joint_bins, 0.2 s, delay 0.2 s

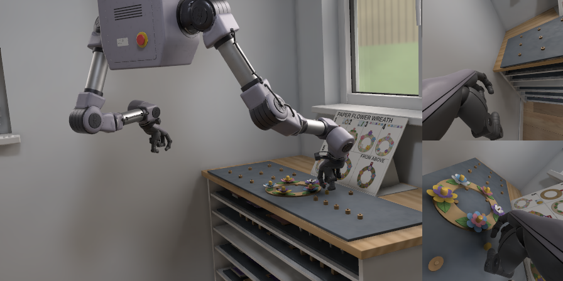R joints 5 27 70 62 -58 -68, 433 -402 25, 0 0 -100, 72 70 1, 12, tips 15 28 108, 23 65 110, 5 43 74, -11 40 66, -27 38 59. L joints -31 1 125 -5 -57 11, 306 290 148, 0 0 -100, -99 -14 0, 23, tips 15 -20 108, 23 -73 109, 5 -43 74, -11 -40 66, -27 -37 59. Torso joints 654. Base. Camera -1202 -1167 519, 78 61 -16, 61 -79 -7

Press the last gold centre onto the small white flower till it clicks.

129 127 125 127 128 127 30 128 128 128 128 128 128 128 128 128 128 128 128 128 128 128 128 128 128 128 128 128 62 128 128 128 128 128 128 128 128 128 128 128 128 128 128 128 128 128 128 128
